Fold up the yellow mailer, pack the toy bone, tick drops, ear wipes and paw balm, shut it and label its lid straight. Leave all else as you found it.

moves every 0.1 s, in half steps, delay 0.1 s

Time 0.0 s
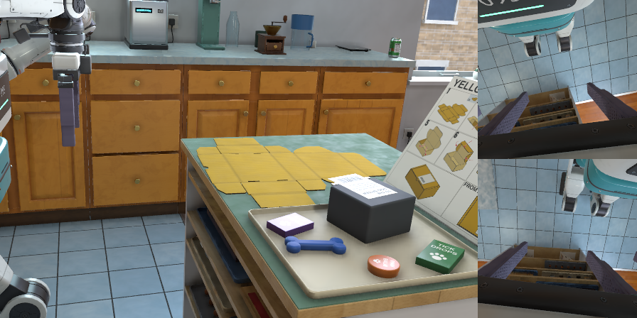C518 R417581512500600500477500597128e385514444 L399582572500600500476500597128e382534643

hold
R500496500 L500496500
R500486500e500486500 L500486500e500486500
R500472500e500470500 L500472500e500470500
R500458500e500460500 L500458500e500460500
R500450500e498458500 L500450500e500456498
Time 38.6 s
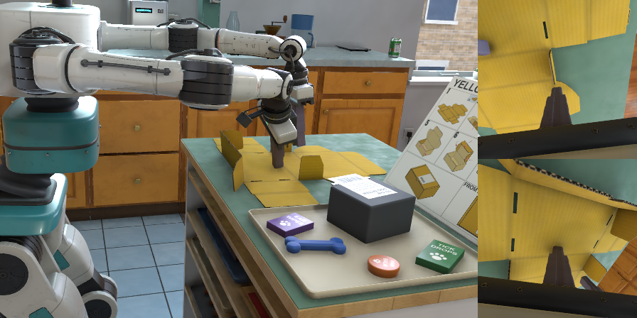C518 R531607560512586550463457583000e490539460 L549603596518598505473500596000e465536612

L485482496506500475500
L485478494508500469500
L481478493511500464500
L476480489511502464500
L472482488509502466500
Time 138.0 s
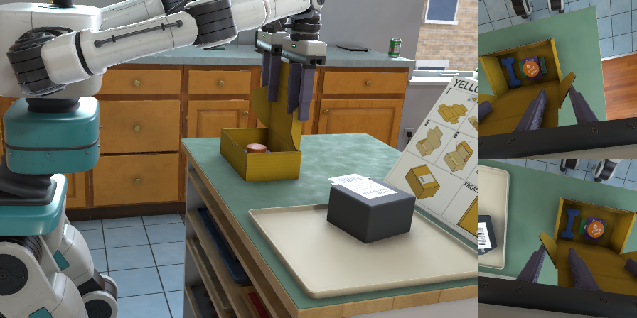C518 R538571543501600500468501595040e489516488 L524571589501600500473500596039e456510622

R492500499500510502483 L493500497498488500483
R496500499500506502500 L496500499
R496500503500502500482 L497500496500498500483
R496500501500502500500 L497500496500498500500
L497500496
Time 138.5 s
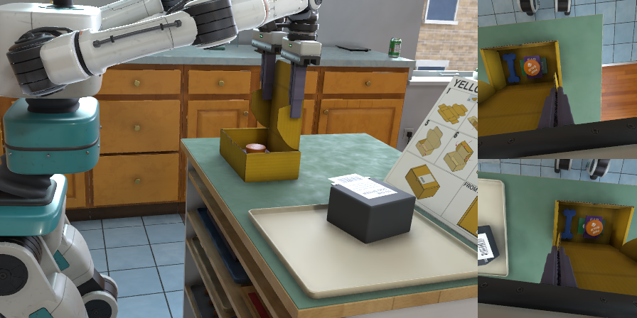C518 R537571543500600500476500597002e489516486 L522571589501600500465500594002e455508623

R498500500
hold
hold
R492504497504500487500e498486458 L491504495504500487500
R483508494508500475500 L483506492508500475500
R477510491510500468500 L477510491510500468500
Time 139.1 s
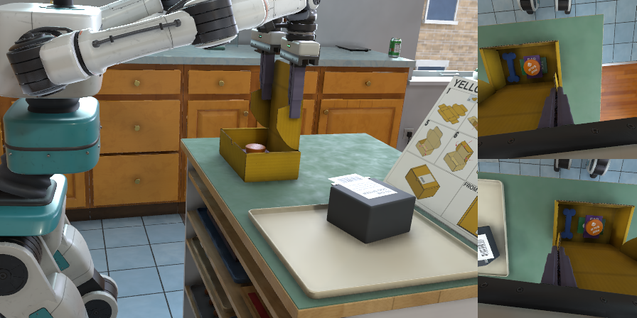C518 R536571543504600501477500597002e489515482 L521571588505600502464500593002e453507625

R479512493510500470500 L479510493508500471500
R479512493510500470500 L481512493508500471500
R479514493510500470500 L481514493508500471500
R479516495508500471500 L479514493508500473500
R481516495508500473500 L479516495508500473500
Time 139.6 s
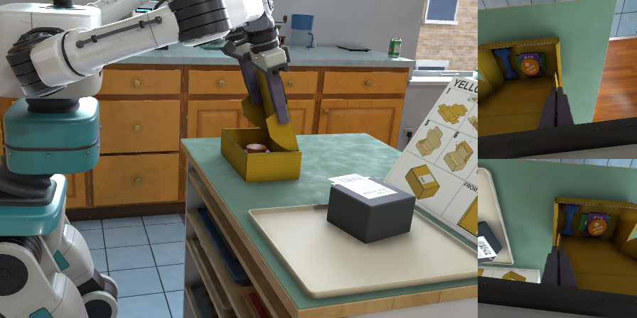C518 R530574541534593511477497597002e485513461 L516574586535593511464502593002e444499635

R483518494510500472500 L483516494510500472500
R483518494508500473500 L483518494508500473500
R485520494508500473500 L483520494508500473500e500484484
R485522494510500470500 L483520494510500470500
R487522494510500472500 L485522494510498472500
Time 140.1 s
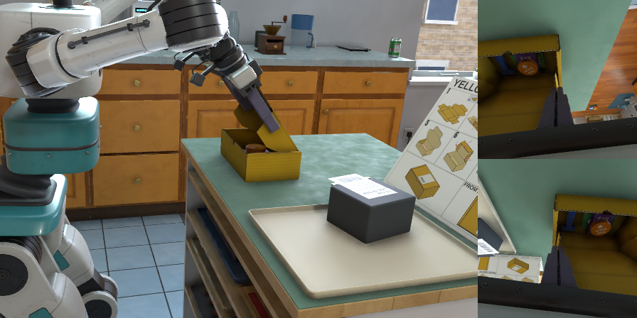C518 R525578539559578519475496597002e483515452 L511578585560578519466504594002e441494634

R489524495510500472500 L487522496508498471500
R490524497508500473500 L490522497508500471500
R490522497508500475500 L490520497508500475500
R492514499506500485500 L493512497504500485500
hold
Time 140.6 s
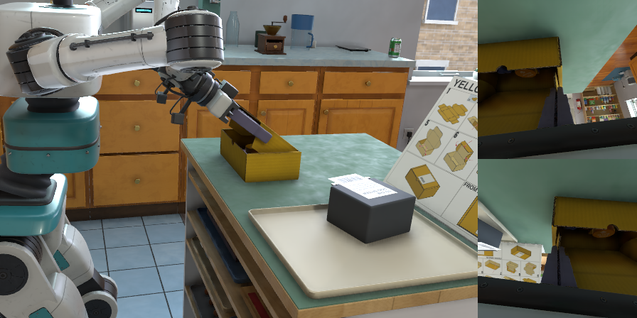C518 R522584538579556525474494596002e485523451 L507583584579556525467505594002e448497624

L500500498498500500500
hold
hold
R500500500500500500500
hold
hold
hold
R500500500
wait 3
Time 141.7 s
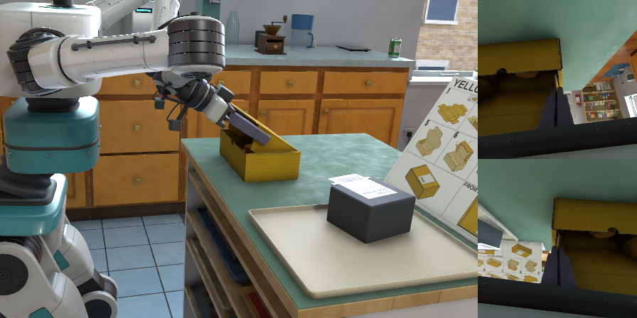C518 R521584538580554525474494596002e486524452 L507584583580554525467505594002e449497622

R500500500500500500510 L502500500500500500510
R500500500500500500506 L502500500500500500506
hold
hold
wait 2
R500500500500500500506 L500502500500500500506
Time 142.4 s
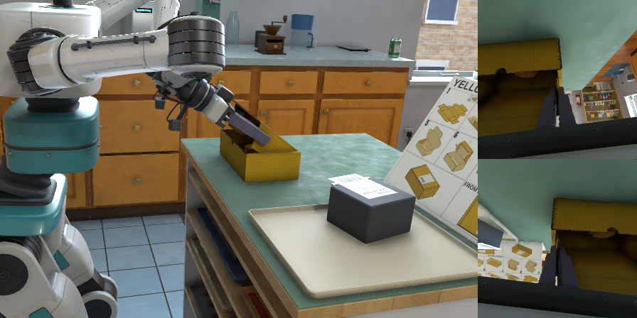C518 R521584538580554525474494596006e486524452 L507584583580554525467505594006e449497623

hold
hold
hold
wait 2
R500500500500500500506 L500500500500500500506
hold
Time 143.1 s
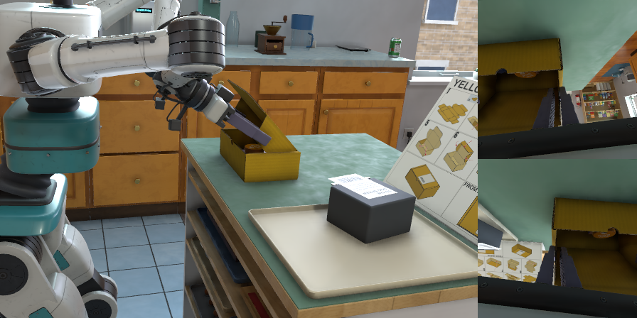C518 R521584538580554525474494596012e486524452 L507584583580554525467505594012e449498622

hold
R492486497499498506500 L490486497499500504500
R477464491496498513500 L473462492496500513500
R466446489494500517500 L462448489492500517500
R462444487492500517495 L460446490492500517495
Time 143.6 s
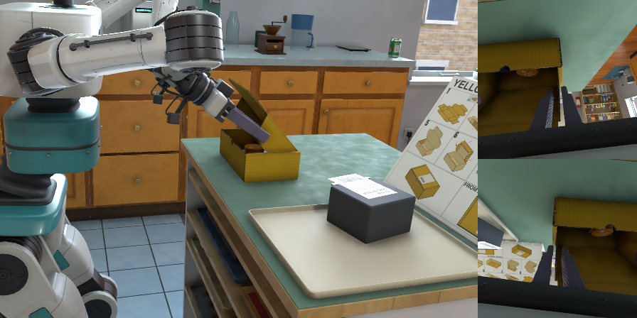C518 R519581537577558525473494596018e484520450 L505580583578558525466505594018e446494625

R460442490492498515500 L468458501490504518500
R458436490492496513490 L474472516484512518490
R455430494492496511500 L481492535477520520500
R451426497491496509487 L487508548470528518494
R454434505493496507500e477450509 L501518552466530517500
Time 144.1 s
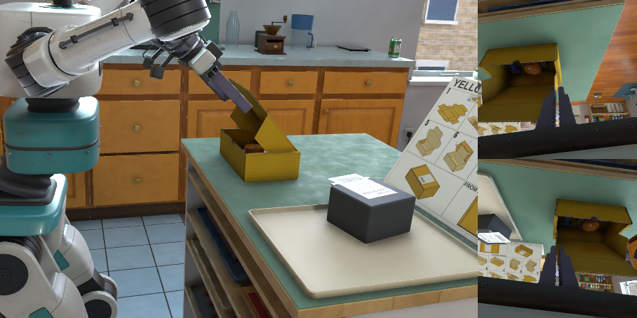C518 R508564534568570523471497596006e477508446 L496571585568573510473512596006e429492644

R466446515495496505500 L517522548466528515500
R482460527494498503500 L540524543466524515500
R494476539 L564528535466518513500
R503488550498500502500 L579530533465516511500
R508496553 L585532530465514509500
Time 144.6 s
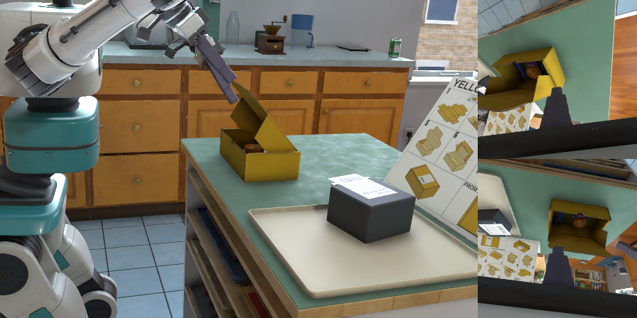C518 R500550540564574521469500595000e475497453 L504577597554578470492541591000e412513667

R508498555 L589530528465514509500
R510496555 L589532526465514511500
R509496547 L582530508469512509500
R507498535 L570528484477508505500
R503498522 L556528454486504502500
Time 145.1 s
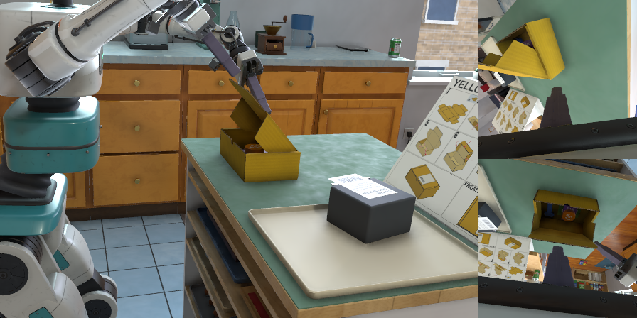C518 R502549554564574520469501595000e478495468 L527585604540568439496568574000e428531664

L544528427494502501500
R500500502 L536524412
R500500500500500502500 L528516411
L520510416
L517506421
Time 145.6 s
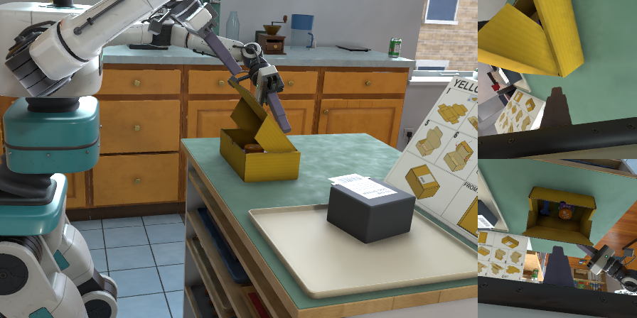C518 R502549557563575520469500595000e478495471 L539592585538565434497572569000e443537653

L515504421
L513502423
L510502444
L505500475
hold
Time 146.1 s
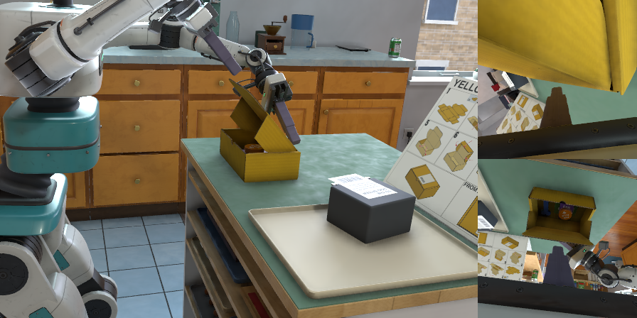C518 R502549557563575520469500595000e478495471 L543593565538565434497572569000e451536643

hold
hold
hold
R500512500501500496500 L493500497
R500522500503500492500 L487502496
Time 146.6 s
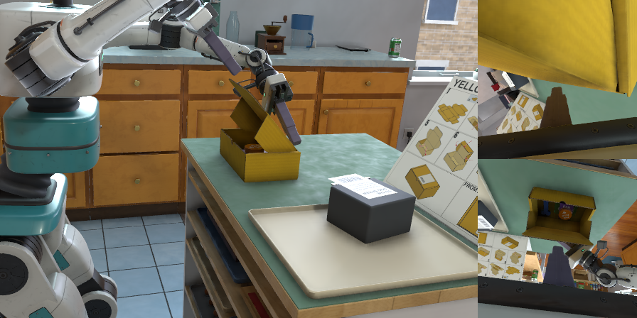C518 R502549557564574521469500595000e478495471 L543593564538565434497572569000e451536643

R500528500503500490500e501500504 L485500494
R502526500503500492500 L485500494500502500500
R504522499503500493500 L489500495
R504518499 L495500497
R498518498500500498500 L498500498
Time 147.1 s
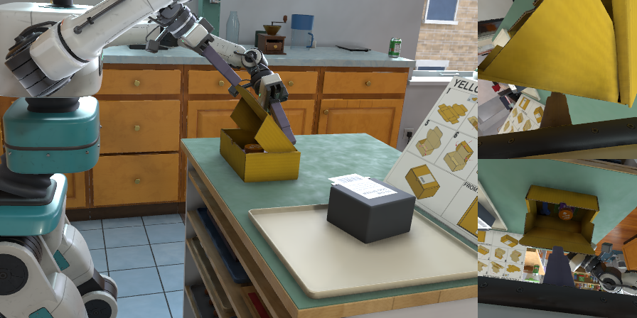C518 R503556557569569522469500595000e479496471 L539593563538565434497572569000e450535645

R492520497500500498500
R490524497502500498500
R490528497502500498500
R492534497500500498500
R492538497
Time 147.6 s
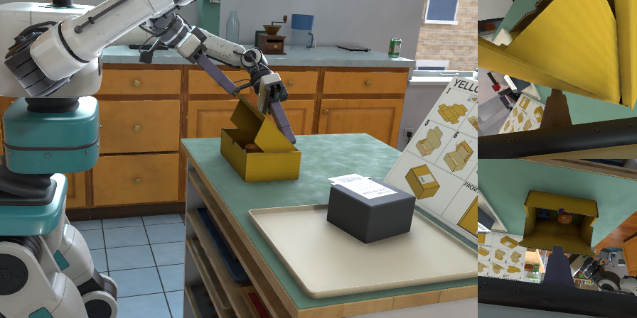C518 R500560556571566523469500595000e480497473 L539593563538565434497572569000e450535645

R497544496
R504546497
R512550500497502507500
R523552503496502513500
R527546506494500517500
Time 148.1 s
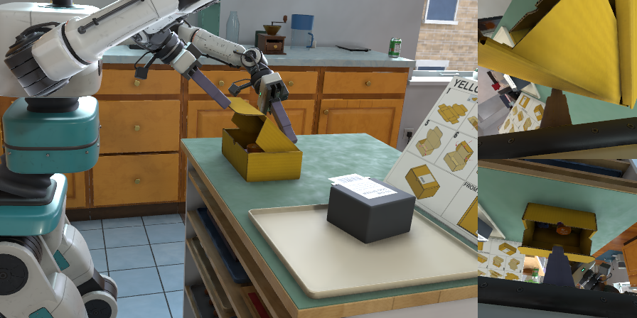C518 R498570556569568522469500595000e482500476 L540593564539564434498572569000e450535645

R525540506493500521500
R525534506492500525500
R525528506492500527500
R527522506493502523500
R525514506494502515500
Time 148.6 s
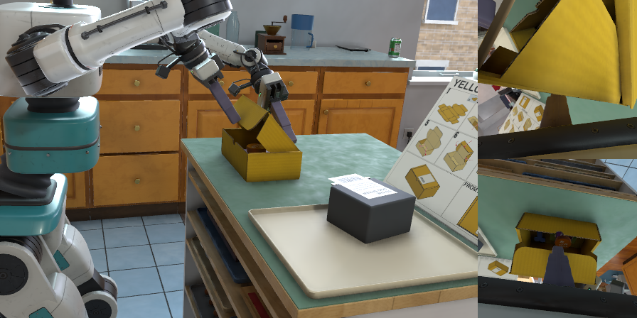C518 R504579558553583517469500595000e486507474 L540593563539564434497572569000e450535645

R502498500494500513500 L495502497
R477482491496500515500 L497494496
R470474490496500517500 L502470498e501480496
R477476491494500517500 L504446501e501470496
R485484496496500513500 L490444503497500505500e493468505
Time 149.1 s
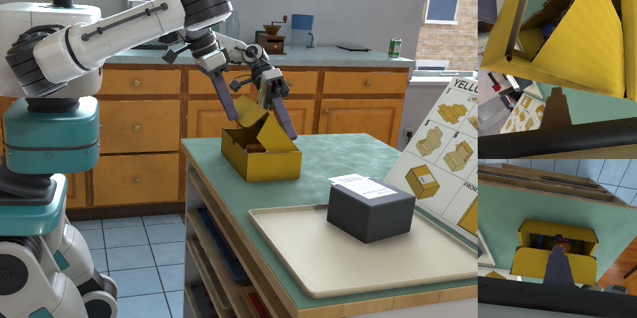C518 R501577556540591513470500595000e486507474 L540588563538565434498572569000e450533645

R492490497497500507500 L470452502493500509500
L451458499492502511500
L445462498492502511500
R500502502500500502500 L463478497
L486494498499500504500
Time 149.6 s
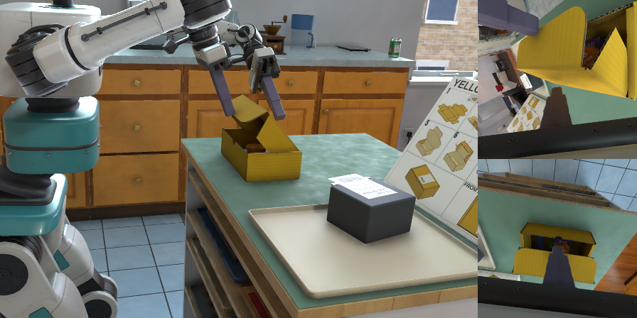C518 R500575556536593511469500595000e485506474 L530576563532563430492576565000e445527649

R502502500500500500500 L498500500498500502500
L502500500
R500500500
R502500500 L500502500
R508496503501500494500 L498508500
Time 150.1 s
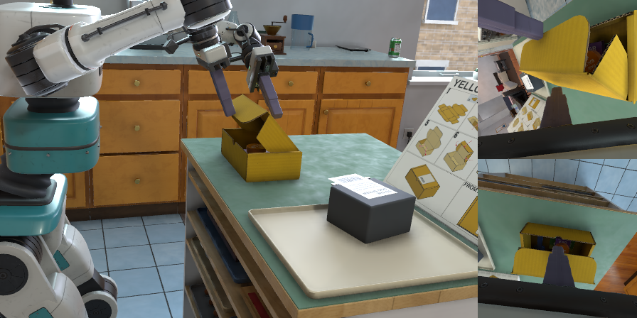C518 R500575556535593511469500595000e485507474 L529576563532563429491576564000e444526650

R517494506503500490500 L496512499
R511502505503500490500e496492501 L494512499
R500512502503500493500e498496498 L493510497
R496516499 L492512497
R498520498502500498500 L492512497
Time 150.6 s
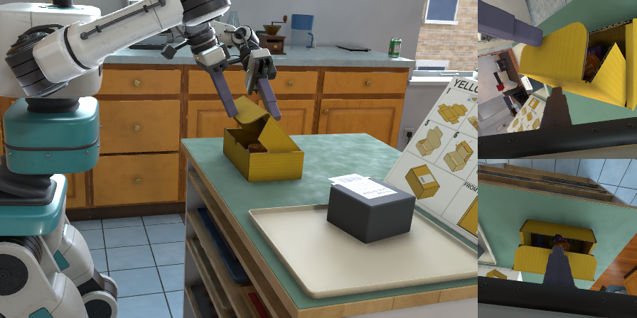C518 R501575557542590513469500595000e485505474 L528578563532563429491576564000e444527651

R504522501 L492512497
R510524503500500498500 L494512499
R517522506 L494510499
R521522505 L494512499
R525522506 L493512497
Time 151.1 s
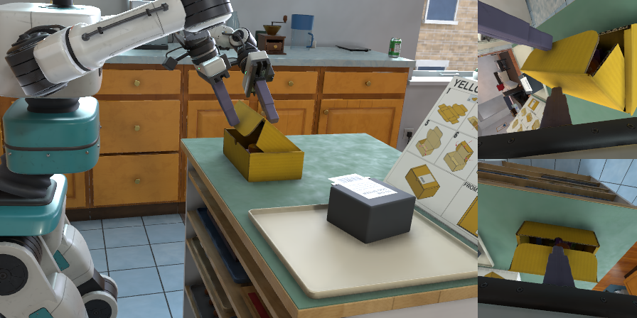C518 R503581557543589513469500595000e486508475 L527579562533563429491577564000e443528652

R525518508 L493514497
R519510505 L494512499
hold
hold
hold
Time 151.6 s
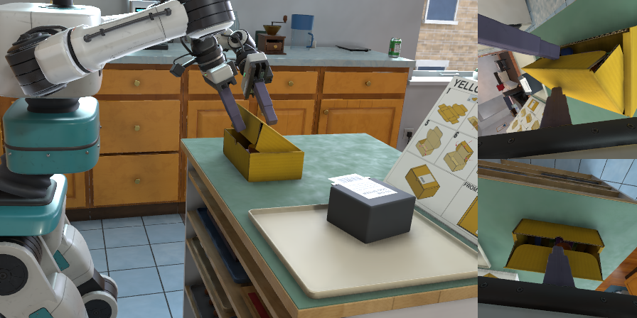C518 R507584558543590513469500595000e487511476 L526580562532563429491577564000e443528652

R498508500 L494516499
R493518497 L490526499
R489520495 L490528499
R489518495 L492526501
L494520501502502502500
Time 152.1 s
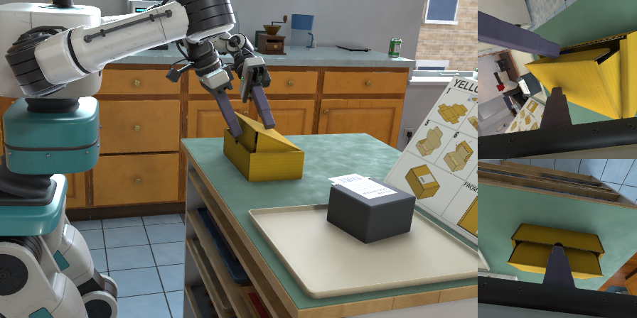C518 R504588557543589513469500595000e487512476 L525583562532562429491577563000e442529653

R500504500
hold
hold
hold
R487486496 L496510499
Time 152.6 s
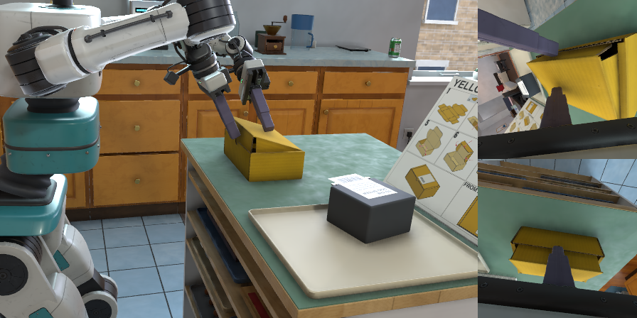C518 R503589557543589513469500595000e488512476 L524584562532563429491577564000e442530653

R470474490 L496514499
R467474484 L496516499
R477480479500500502500 L496516499
R487488478 L496516499
R492492475498500502500 L498514498
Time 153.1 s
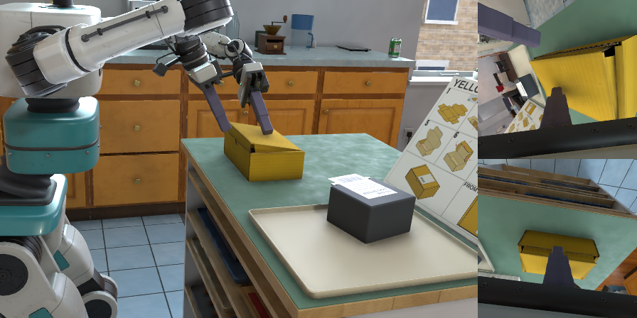C518 R497583553543589514469500595000e486509473 L524587562532563429491576564000e442531653

R494492475 L498514498
R494492475498500502500 L498514498
R498492474500502502500 L498514498
R502494473502506502500e492494471 L498514498
R512496472508512499500 L498514498
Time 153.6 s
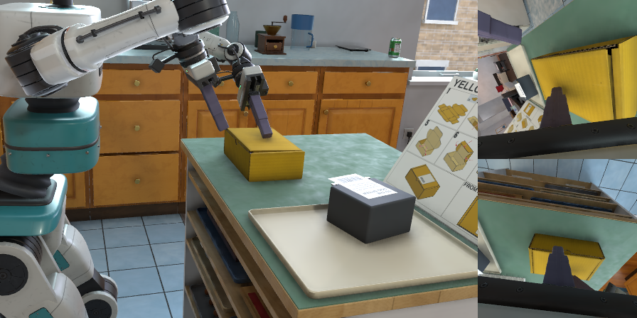C518 R496581546541590513470500596000e485508466 L524589562532563429491576564000e443532653

R524498470516520496510 L498512498
R540500466521530493507 L498510498
R549502465527538490508 L498512498
R557504463531544488500
R559504461533546487506 L498514498
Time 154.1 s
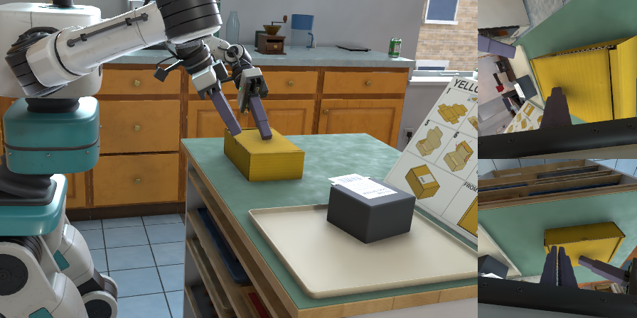C518 R505581538551584518496482598004e482511454 L524590562532563429492577564000e443533653

R557504462533544487500
R555502464533544487500 L498514498
R554504466533546487500 L498516498
R552502468532546485504 Le502496498
R550502469532544485500
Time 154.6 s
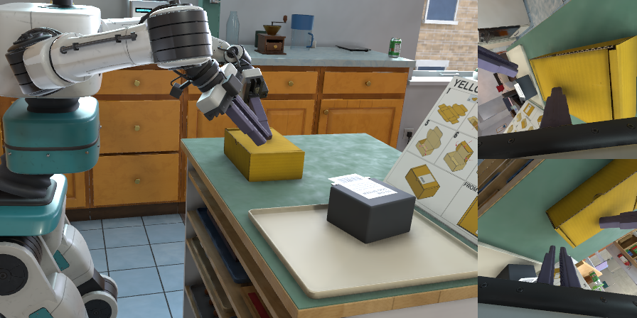C518 R521582528568571516531452582014e481520443 L524590562532562429492577564000e443533653

R548502469533544487503
R546504471533546487500
R544502471533546487500e510522511
R542502472533544487500e510522511 L498514498
R544504471533544487505e510522517 L498512498
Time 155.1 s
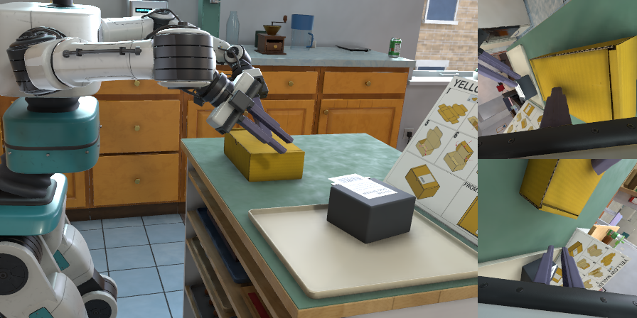C518 R533582519581559504551426544017e482527443 L524590562532562429492577563000e443532653

R542504472533544487500e511524519 L498508500
R542502472533544487503 L498504500
R541500474532546485500 L496500501
R541502474532546485500 L496494501
R539504474533544487500e512510527 L498488502
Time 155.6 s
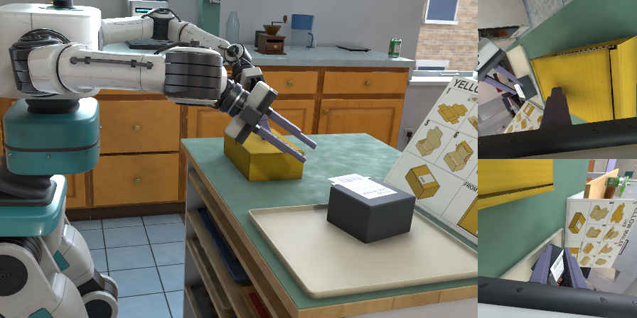C518 R544583512585550485550413497025e485534447 L523589562532563429491576564000e443532653

R538502472533544487505e512486531 L500480502
R537502475533544487500e511470537 L500478502
R533504477529542488500e512470541 L500482502
R522502485517526493500e505480523 L500492502
R507498495508508497500
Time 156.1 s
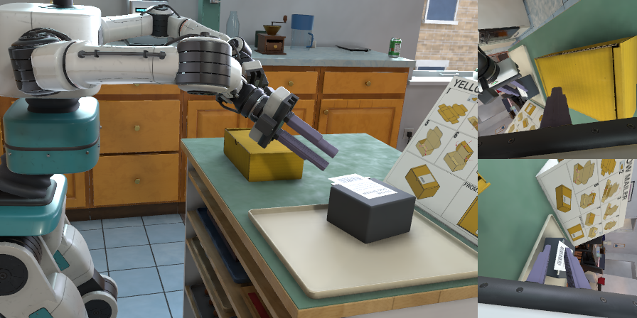C518 R554584505581547465530416456030e488531456 L523585562531563429491576564000e442530653

hold
L500498500
hold
hold
R510514484
R520528471
